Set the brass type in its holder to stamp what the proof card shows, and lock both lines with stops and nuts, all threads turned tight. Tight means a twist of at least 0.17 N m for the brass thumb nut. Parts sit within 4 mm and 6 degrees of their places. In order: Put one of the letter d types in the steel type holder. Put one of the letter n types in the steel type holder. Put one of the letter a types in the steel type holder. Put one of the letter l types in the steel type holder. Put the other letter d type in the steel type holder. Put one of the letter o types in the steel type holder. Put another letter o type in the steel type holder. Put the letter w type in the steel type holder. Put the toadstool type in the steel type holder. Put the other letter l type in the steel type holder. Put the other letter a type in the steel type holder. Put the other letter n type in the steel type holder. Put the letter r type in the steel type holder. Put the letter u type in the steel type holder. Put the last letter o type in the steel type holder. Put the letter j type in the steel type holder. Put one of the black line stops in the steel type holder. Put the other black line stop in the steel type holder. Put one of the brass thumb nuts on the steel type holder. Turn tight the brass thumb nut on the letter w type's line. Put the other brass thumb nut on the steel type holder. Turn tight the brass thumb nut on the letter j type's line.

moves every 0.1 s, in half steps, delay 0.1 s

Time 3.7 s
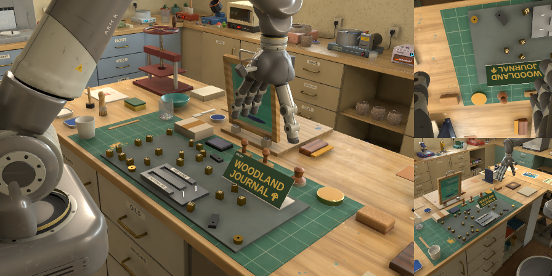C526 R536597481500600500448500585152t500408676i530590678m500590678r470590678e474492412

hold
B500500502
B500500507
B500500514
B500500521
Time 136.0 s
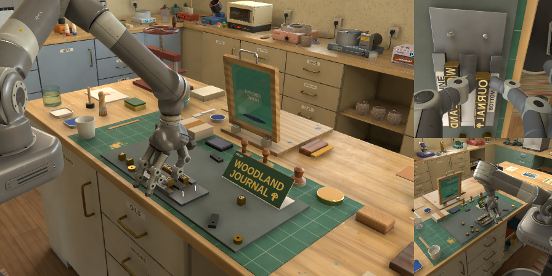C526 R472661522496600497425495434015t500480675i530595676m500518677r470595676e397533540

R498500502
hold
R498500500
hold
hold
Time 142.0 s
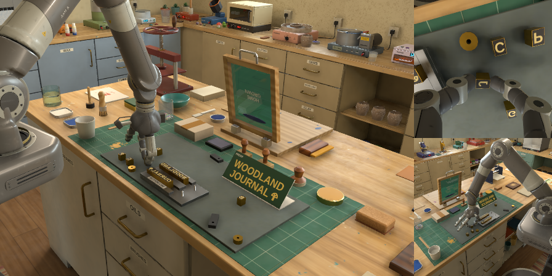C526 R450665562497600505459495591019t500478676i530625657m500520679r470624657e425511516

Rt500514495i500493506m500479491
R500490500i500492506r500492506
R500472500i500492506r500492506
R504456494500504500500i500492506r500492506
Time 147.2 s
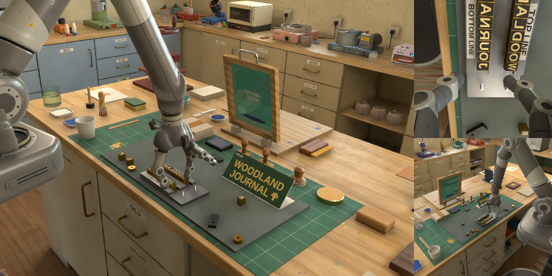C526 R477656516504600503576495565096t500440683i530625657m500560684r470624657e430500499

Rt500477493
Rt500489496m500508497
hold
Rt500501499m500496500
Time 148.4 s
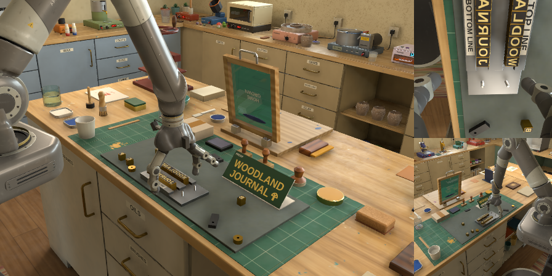C526 R479656514504600503579495561115t500427676i530625657m500565678r470624657e431500499

R517500481500514500500t500508500m500488500
R519500477500516500500t500508500m500488500
R519500475500518500500t500509500m500488497
R519500477500518500500t500509499m500488491
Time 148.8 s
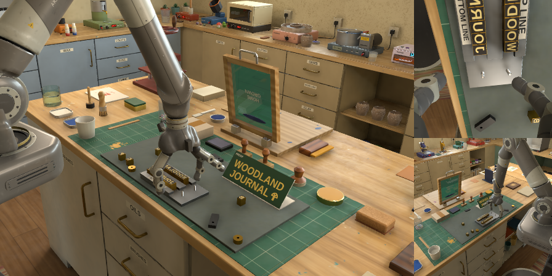C526 R483657509504600503586495551093t500435676i530625657m500551678r470624657e433501498

R519500477500518500500t500510499m500487485
R519498475500520500500t500510500m500488486
R521498475500520500500t500510500m500489490
R521500477500518500500t500512494m500491496
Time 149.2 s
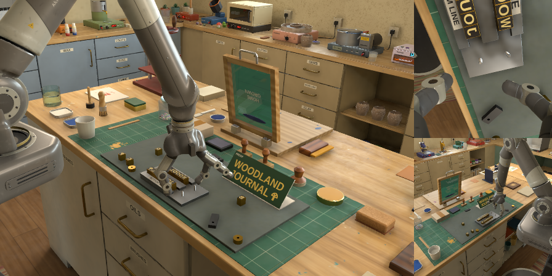C526 R487656504505600502592495538065t500445676i530625657m500534663r470624657e435502497

R521500477500518500500t500512489m500498499
R521500475498518500500t500512485m500497500
R519500475498518500500t500512487
R519500475500518500500t500510492
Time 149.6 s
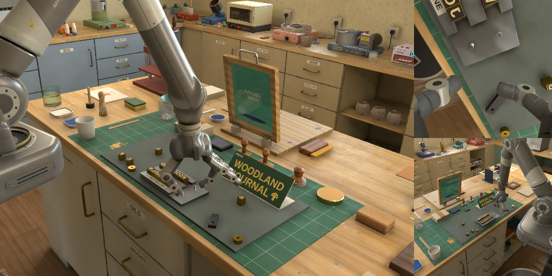C526 R491656498505600501597495525044t500461664i530625657m500528660r470624657e437503497

R521500475500518500500t500507496
R521500475500518500500t500500502m500498499
R519500477500518500500t500496504i500498501m500494498r500498502
R519500477500518500500t500501500i500500499m500499500r500500499
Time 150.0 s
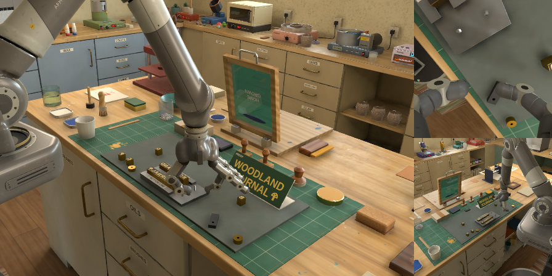C526 R496656493504600500599496511035t500468659i530624657m500526660r470624657e440504496

R521500475500518500500t500504499i500501499m500501501
R521498475500520498500t500505498m500503501
R521498477500518498500r500505496
R519500479500516500500r500505496
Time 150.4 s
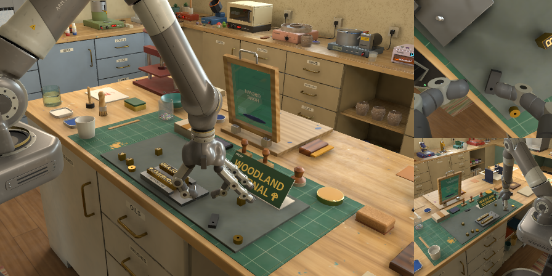C526 R500656487505600500600495496033t500470659i530625656m500526660r470620661e442506495

R517500479500516500500
R515500481500514500500e506510508
R511500483500512500500e504508508
R509500489500510500500e506506502
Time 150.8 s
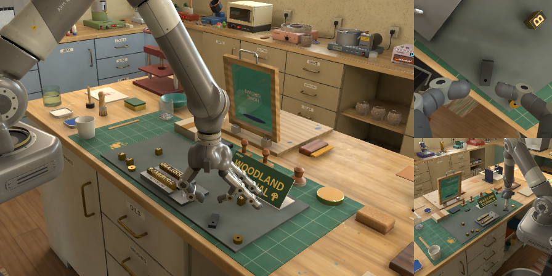C526 R504656483505600499599495485032t500471658i530625657m500527660r470625657e444508496

R507500490500506500500
R506502494500504500500
R502510496
R500520500
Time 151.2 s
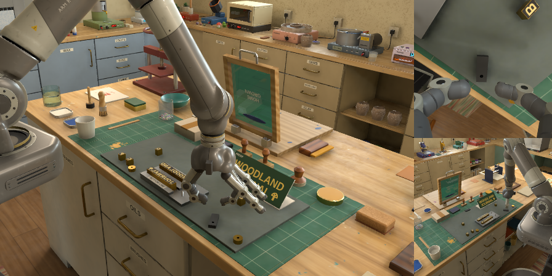C526 R505657481504600499598496480032t500471658i530625657m500527660r470625657e445509496

R500530500
R502534500
R500522500
hold
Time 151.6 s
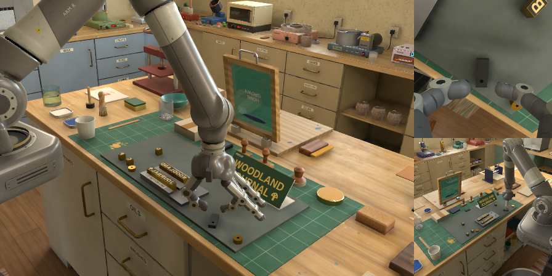C526 R506663481504600499598496480032t500471658i530625657m500527660r470625657e449512496

R498500500
hold
hold
hold
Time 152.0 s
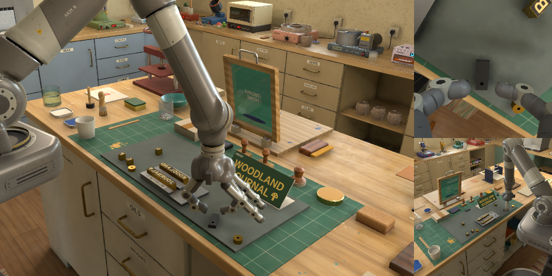C526 R505663481504600499598495480032t500471658i530625657m500527660r470625657e449512496

R500510500
R500520502500502500500
R500526502
R500526500
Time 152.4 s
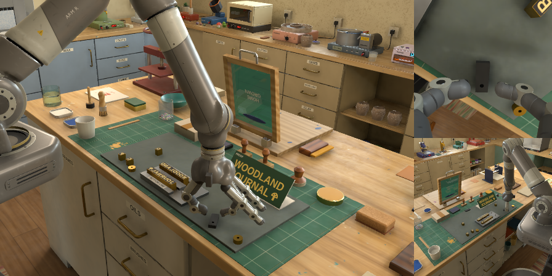C526 R505666481504600499598496480032t500471658i530625657m500527660r470625657e451515496

R500518498
R500512500
hold
hold
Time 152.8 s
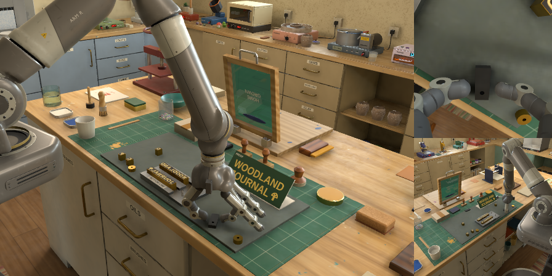C526 R505670481504600499598496480032t500471658i530625657m500527660r470625657e453517496

hold
hold
Rt500505500m500495500
hold
Rm500495500
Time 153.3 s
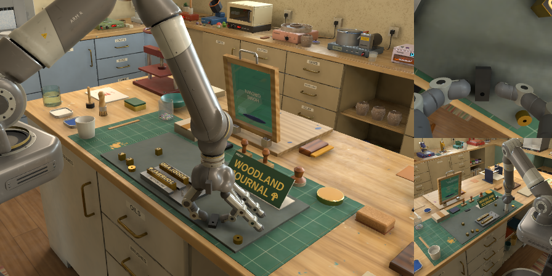C526 R505670481504600499598495480028t500473658i530625657m500525660r470625657e453517496

Rt500504500m500495500
Rm500495500
Rt500503499m500495500
Rt500504499m500495500
